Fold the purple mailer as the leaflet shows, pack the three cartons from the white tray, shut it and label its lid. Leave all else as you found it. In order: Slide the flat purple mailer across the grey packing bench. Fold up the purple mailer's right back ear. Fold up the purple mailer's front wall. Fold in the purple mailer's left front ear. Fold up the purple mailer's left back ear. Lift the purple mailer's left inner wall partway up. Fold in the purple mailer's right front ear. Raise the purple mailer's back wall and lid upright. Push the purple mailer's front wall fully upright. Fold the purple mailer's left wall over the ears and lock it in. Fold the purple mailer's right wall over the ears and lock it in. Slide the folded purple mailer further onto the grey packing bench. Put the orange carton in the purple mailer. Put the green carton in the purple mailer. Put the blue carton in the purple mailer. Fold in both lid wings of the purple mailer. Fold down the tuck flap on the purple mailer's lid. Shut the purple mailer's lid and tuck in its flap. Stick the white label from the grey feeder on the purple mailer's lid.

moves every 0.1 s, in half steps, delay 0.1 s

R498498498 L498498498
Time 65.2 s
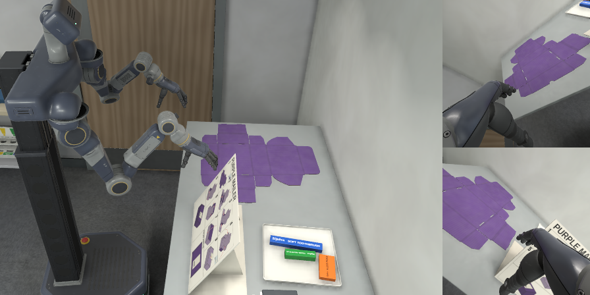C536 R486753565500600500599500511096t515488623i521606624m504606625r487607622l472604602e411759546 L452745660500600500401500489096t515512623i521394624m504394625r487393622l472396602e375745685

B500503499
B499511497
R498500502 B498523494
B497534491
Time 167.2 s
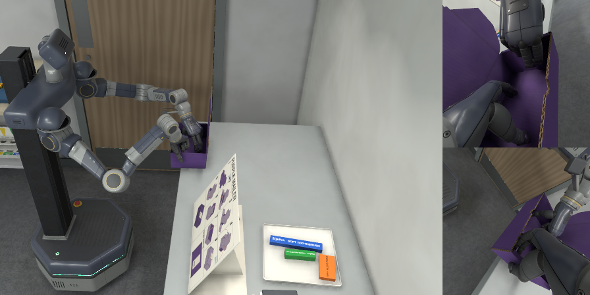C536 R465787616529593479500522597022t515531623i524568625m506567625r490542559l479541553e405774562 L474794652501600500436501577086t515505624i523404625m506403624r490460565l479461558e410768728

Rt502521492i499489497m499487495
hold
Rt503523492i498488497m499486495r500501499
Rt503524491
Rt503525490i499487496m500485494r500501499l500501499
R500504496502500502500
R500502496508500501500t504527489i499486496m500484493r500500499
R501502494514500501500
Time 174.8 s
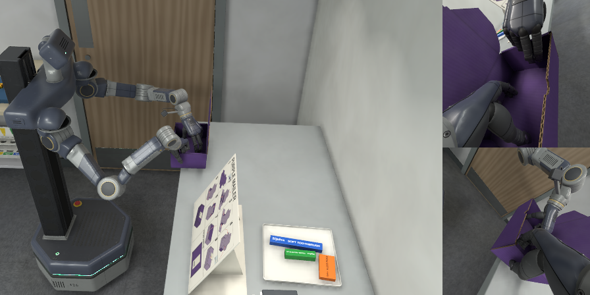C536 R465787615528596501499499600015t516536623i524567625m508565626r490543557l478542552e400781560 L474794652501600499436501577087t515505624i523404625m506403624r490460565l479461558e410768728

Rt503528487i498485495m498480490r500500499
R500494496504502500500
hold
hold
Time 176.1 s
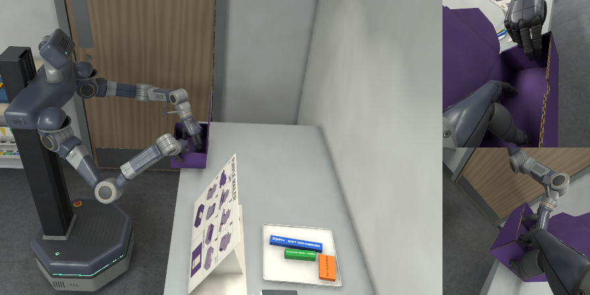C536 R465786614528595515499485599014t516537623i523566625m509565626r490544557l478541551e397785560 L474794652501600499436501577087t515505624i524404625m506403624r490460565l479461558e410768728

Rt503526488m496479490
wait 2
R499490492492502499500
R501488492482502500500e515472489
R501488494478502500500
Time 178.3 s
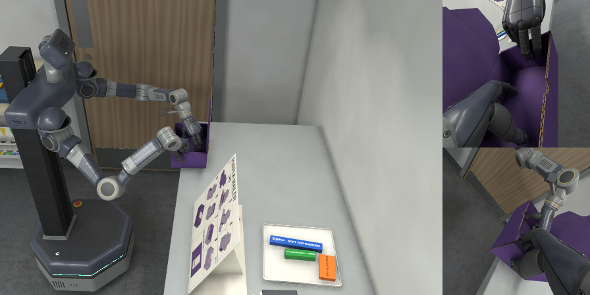C536 R465785613527596505498496600012t515540623i523567625m503565626r490543556l478541551e400781559 L474794652501600499436502577087t515504624i523403625m506402624r490460565l479461558e410768728

hold
hold
hold
R499486488504502498500 L495528506
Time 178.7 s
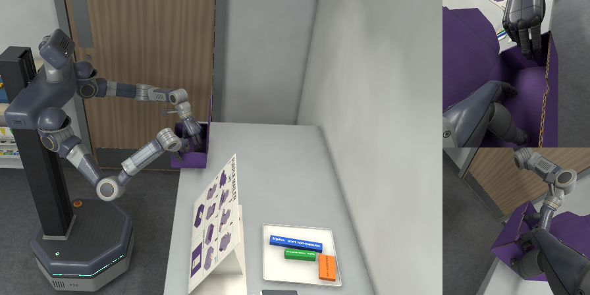C536 R465785613527596505498495600011t515540622i523567625m505565626r490543556l478541551e399781559 L474794652501600499436502577087t515504624i523403625m506402624r490460565l479461558e410768728

L495530508
R499486486504502498500t504524488m501481492 L495532508
R499486484506502499500
R499486484506502499500 L497534508
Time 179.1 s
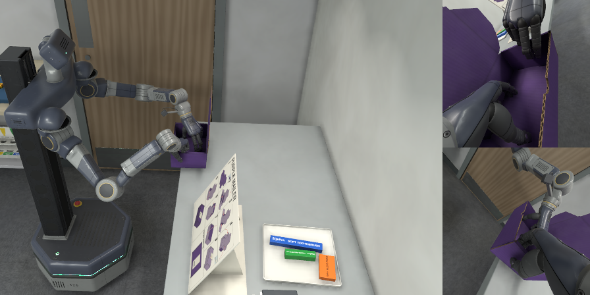C536 R465785613528596508499492600011t516541622i523567625m506567627r490543556l478541551e399782559 L474794652501600499436502577087t516504624i524403625m507402624r490460565l479461558e410768728

R499486484504502500500
hold
hold
hold
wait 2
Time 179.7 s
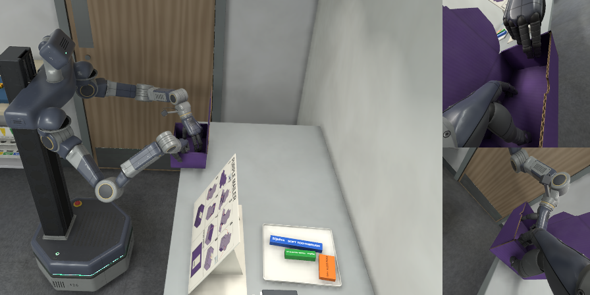C536 R465785612527596510499489599011t517543622i524569625m508568627r490543556l478541551e398783559 L474794652501600499436502577087t516504624i524403625m507402624r490460565l479461558e410768728

R501490494490502499500 L495532508
R500492500480502498500
R499494506474500498500 L497530506
R499496510474500500500 L497528506
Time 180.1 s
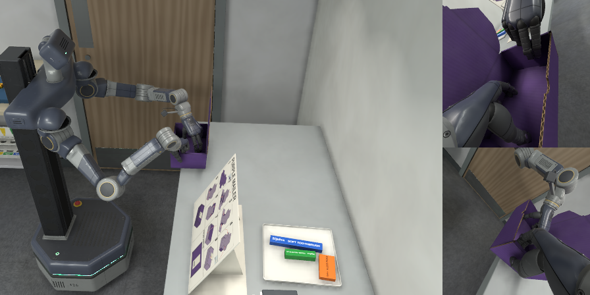C536 R465785613528596501499499600011t518542622i524568625m508567627r490543556l478541551e400781559 L474794652501600500436501577086t515504624i524403625m507402624r490460565l479461558e410768728

R499500512474500500500t501524487i498484495 L495526506
R499502512474500500500t501526486i498486496m498483492
R499502508482502500500
Rt502530485i499490497m498486494
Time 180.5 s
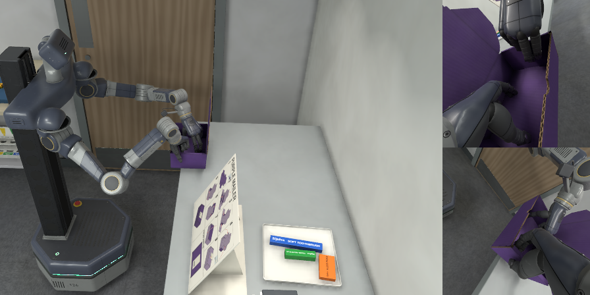C536 R465785614528595484499517599012t517537623i523564624m507564625r490543556l478541551e404776561 L474794651501600500436501577086t515504624i523403625m506402624r490460565l479461558e410768728

R500502502498500500500 L498526504
hold
R502502502500500500500
R502500500506500501500
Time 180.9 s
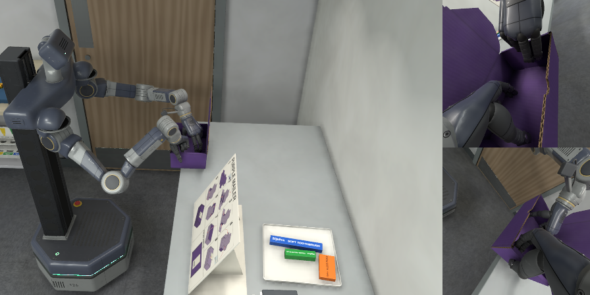C536 R465785614528594483499518598012t517537623i523564624m505563625r490543556l478541551e404775561 L474794651501600500436501577086t515505624i523404625m506403624r490460565l479461558e410768728

R500498500510500499500
R500496500512500499500t502531484m500487495e491506491
R500496500514500499500
R500494500514500499500
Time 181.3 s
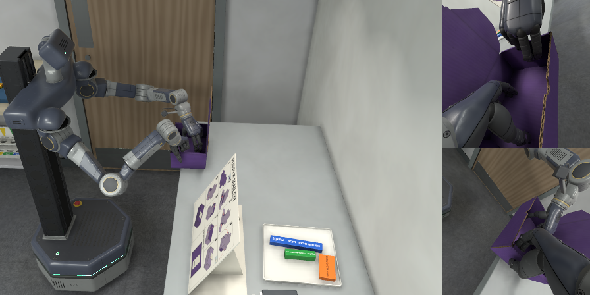C536 R465785614528596491499510600011t517538623i523565624m506563625r490543556l478541551e403777560 L474794651501600499436501577086t515505624i523404625m506403624r490460565l479461558e410768728

R500492500514500499500
R500492502514500499500
R500490504514500499500t501527485
R501490506510500499500
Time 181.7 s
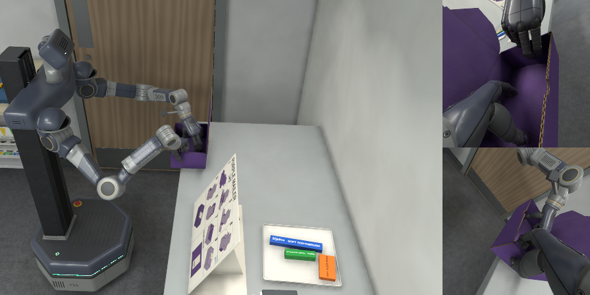C536 R465785613528596501499499600006t517541622i523562624m506562625r490543556l478541551e400780559 L474794651501600499436501577087t515505624i523404626m506403624r490460565l479461558e410768728

R501490508t502528485i499490497m500487495
hold
hold
hold
R501496506507498509500t501525487i498492497m499488495
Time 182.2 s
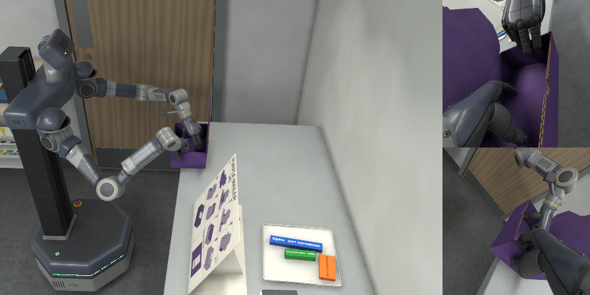C536 R465785613528596504500496600004t517542622i524561624m507561626r490543556l478541551e400781559 L474794651501600499436502577087t515505624i523404626m506403624r490460565l479461558e410768728

R503500506516498520500t500522489i498493498m499490496
R506502505518498522500t500520491i499494499m499491497
R506508505516498522500t500519491i499496499m499493497
R506516505511498515500t500519491
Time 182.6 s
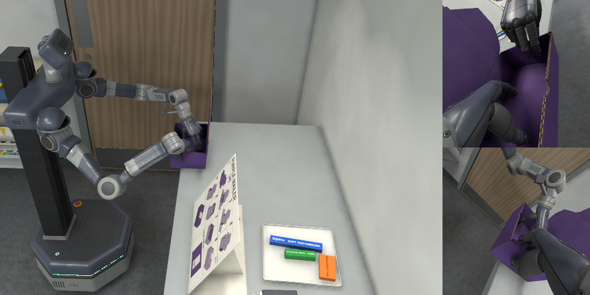C536 R465785613516598514499486599005t517541622i523561624m507560626r490544556l478541551e401780560 L474794651501600500436501577087t514505624i523404625m506403624r490460565l479461558e410768728

R504524504t500519492i500498499m499495498
R504532504t500519492
R504536504t501515494i500495498m499490495
R504540504
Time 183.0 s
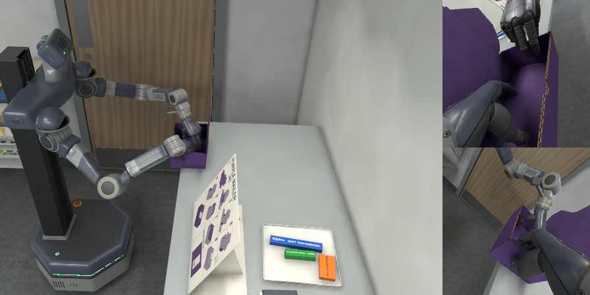C536 R465785613514597518498482598005t516540623i523560624m506560626r490544556l478541551e401780561 L474794652501600500436501577086t514504624i523403625m506402624r490460565l479461558e410768727

R504542504t500512496i499497499m500493497
R504542504t500504499i500499500m500498500
Rt499500500i500502501m500502501r500500501
Rt500499499i500503500m500503500
R504542502t500498499i500505500m500505500
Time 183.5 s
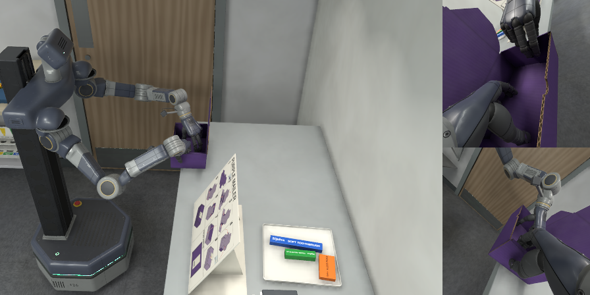C536 R465785614515597519498481598008t517537624i523560624m507560626r490544555l478541551e401780561 L474794652501600500436501577086t514504624i523403625m506402624r490460565l479461558e410768727

Rt500498500i500505500m500505500
Rt499493501i500504501m500505500r500499502l501499504
Rt498492501i500501501r500497508l501499503
Rr500496510l501498506
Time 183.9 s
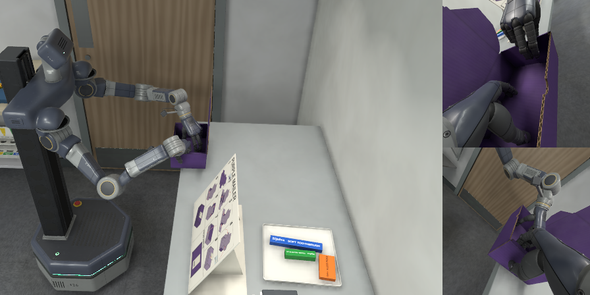C536 R465785614515597519498481598019t516532624i523566625m507566626r490543555l478541553e401781561 L474794652501600500436501577086t514503624i523403625m506402624r490460565l479461558e410768727

Rr500498514
R504538502t500499500i501500500r500500513l501499504
R504516504r500502512
R503492508i500501500r499502512l500500502
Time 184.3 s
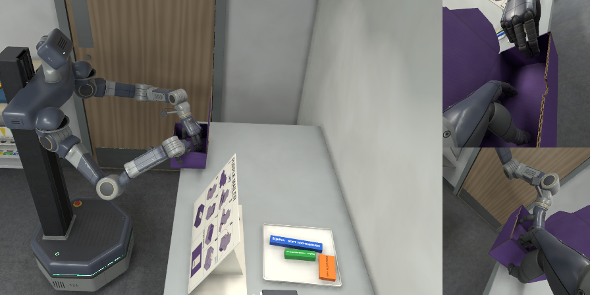C536 R465785613515597520499480598024t515527624i524565625m507567626r490539563l479539558e400781561 L474794651502600500436501577086t514504624i523404625m506402624r490460565l479461558e410768727

R503488508r499502509l500500501
hold
Rr500501498
Rr500500497
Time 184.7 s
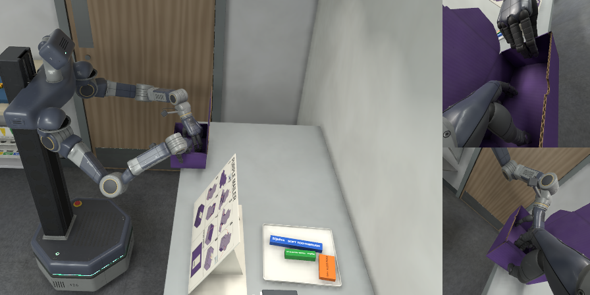C536 R466783614511598518499482598024t515527624i523566625m507567626r489541573l479539560e403779561 L474794651501600499436501577087t515505624i524404626m507403624r490460565l479461558e410768728

R500502502r500499496
R500514502r500500497
R500526500r500500498
R498530498r500500498
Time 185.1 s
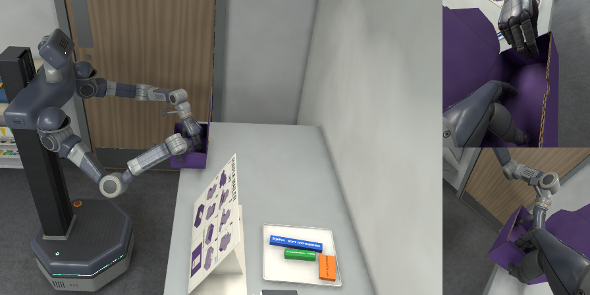C536 R465784614512598518499482598024t515527624i523566625m507567626r490541567l479539560e402779562 L474794652501600499436501577086t515504624i524404625m506403624r490460565l479461558e410768728

R498538498498502504500 L497526506
R498542496r501498500
R499544494r501498500
R497544494
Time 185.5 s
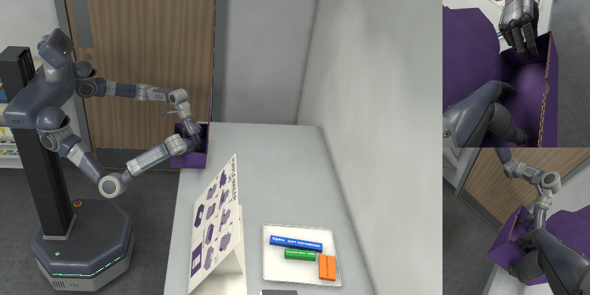C536 R466785615514597518499482598024t515527624i523566625m507567626r490542563l479539559e402780562 L474794652501600500436501577086t515503624i523404625m507401624r490460565l479461558e410768728

Re488514495
Rr500497504
Rr500496505
Rr501496506
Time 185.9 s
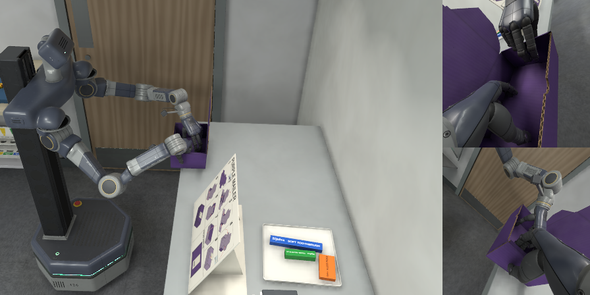C536 R466786615514597517498483598024t515527624i523566625m507567626r490543560l478539559e402780561 L474794652501600500436501577086t515503624i523404625m507401624r490460565l479461558e410768727

R497542494r501496507
R496542498r501496507
R496542502r500496508
R496542504
Rr500497509
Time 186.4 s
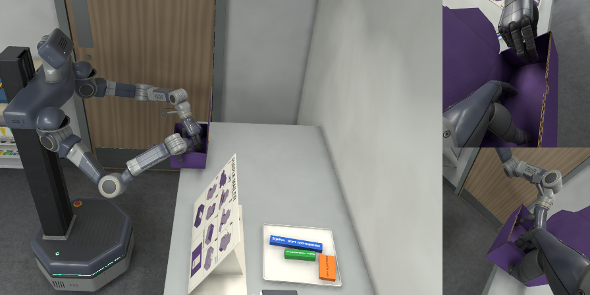C536 R466786616514597517499482598025t515526624i523566625m507567626r490540560l478539559e402780562 L474794652501600500436501577086t515504624i523404625m506402624r490460565l479461558e410768727

R496542500499500508500t500501501r501498511
Rr501498512
Rt500502500r501498513
Rr500499514
R494546499
R494550497t500503500r499501513
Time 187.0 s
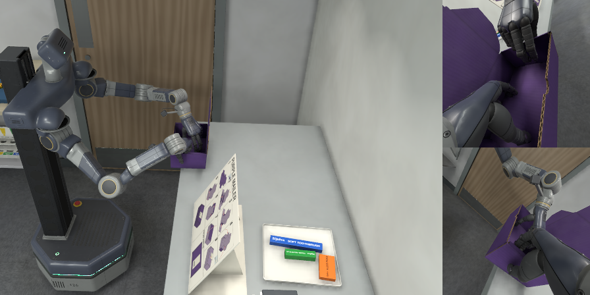C536 R466785616515597518499482598025t515526625i523566625m507567626r491537563l479539559e402780562 L474794652501600500436501577086t514504624i523404625m506402624r490460565l479461558e410768727

R496552496
R496554496r500501512
Rt500502499r500502512
hold
Rr500502512
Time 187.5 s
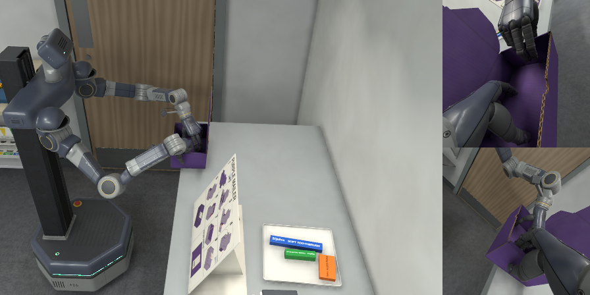C536 R466785615516597518499482598024t515528625i523566625m507567626r490538564l479539560e401780561 L474794652501600500436501577086t514503624i523404625m506401624r490460565l479461558e410768727

Rr500502512
R496552500495500512500r500503512
R494532499487500507500t499500500
R494510499478500502500t500499500
R496506502472502495500r499501509
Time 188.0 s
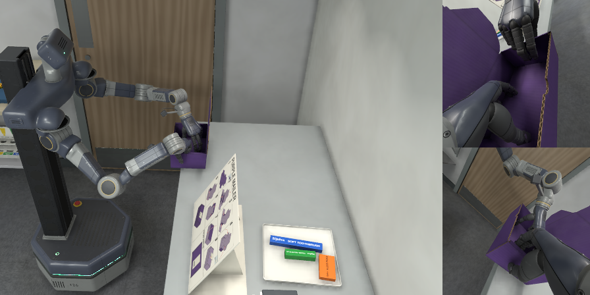C536 R466785615517597515499485599023t515529624i523566625m507567626r491540567l479539560e401780561 L474794652501600500436501577086t514504624i523404625m506402624r490460565l479461558e410768727

R493506505469500489500t500503500i500497500m500495499r499501502
R493508505467498487500i500496500m500494499r499501497
R495508506469498487500t500504500r500501495
R498506504480500494500t500503500i500496500m500496500
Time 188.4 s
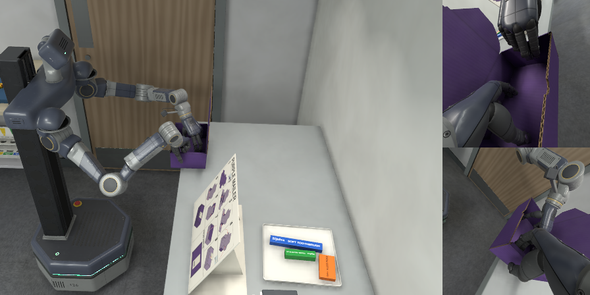C536 R465784614525597493500507600018t515530624i523564625m507563625r490540570l479539560e403776560 L474794652501600499436501577086t515505624i523404626m506403624r490460565l479461558e410768728

Rt500503500i500496500m500496500
Rt500503500i500496500m500496500
Rt500503500i501500500m500501500
Rt500503500i500501500
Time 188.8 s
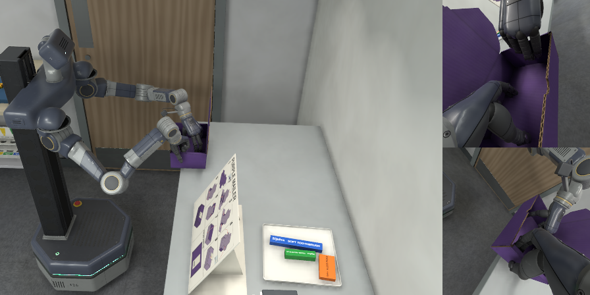C536 R465785614527595485500515599011t515534624i524560625m507559625r490540567l479539560e404775561 L474794652501600499436501577086t515504624i524404626m506403624r490460565l479461558e410768728

Rt500504500
hold
Rt500504500
R500500500506498499500t500505498i500496499m499497499r500500499
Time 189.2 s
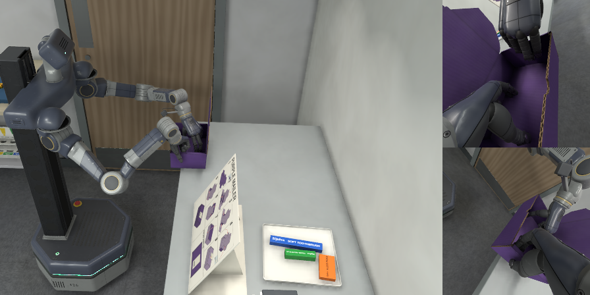C536 R465785614527595485500515599009t515537624i524562626m507561625r490540567l479539560e404775560 L474794652501600499436501577086t515504624i524404626m506403624r490460565l479461558e410768728

R500498498514500499500t502517493i499490497m499491496r500500497l500501498
R500498498516500499500t503528486i497484494m499486493l501500497
R500496498516500499500t504529485i497484493m499485492r500500497l501500497
R500494498516500499500i497484494m499485493r500500497l501500498
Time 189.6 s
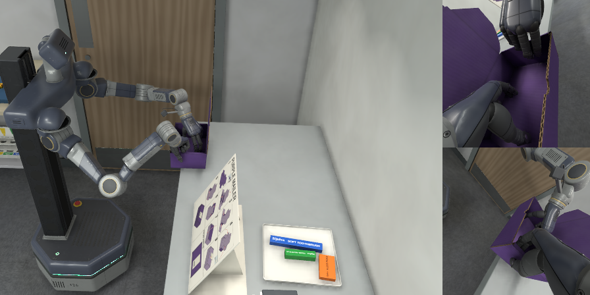C536 R465785613528596494500506600004t515540623i523559625m506559624r490540564l479539557e402778560 L474794652501600499436501577086t515505624i524404626m506403624r490460565l479461558e410768728

R500494498516500499500l500500498e491508491
R500494500510500499500t503528486r500500497l500500498
Rl500500498
R500494502r500500497l500501498
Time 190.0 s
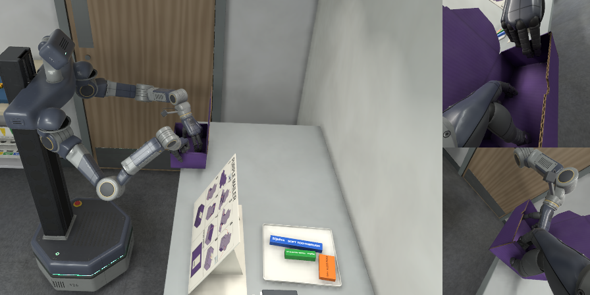C536 R465785613528596503500497600003t515541623i523559625m506559625r491540561l479539555e400780558 L474794652501600499436501577086t515505624i523404626m506403624r490460565l479461558e410768728

hold
Rm499485492r499501497l500501498
hold
R500496502500500502500
R502502502497500506500t503527486r500501499l500501499
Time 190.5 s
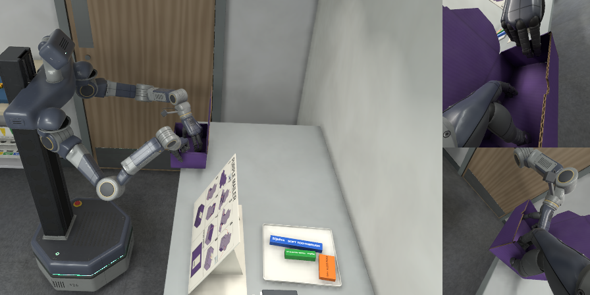C536 R465785613528596503500497600003t515541623i523559625m506559625r490541557l479541552e400780558 L474794652501600499436501577086t515505624i523404626m506403624r490460565l479461558e410768728

R502508500495500512500
R502512500501498514500
R504518498509498515500r500502499
R502522498513500513500
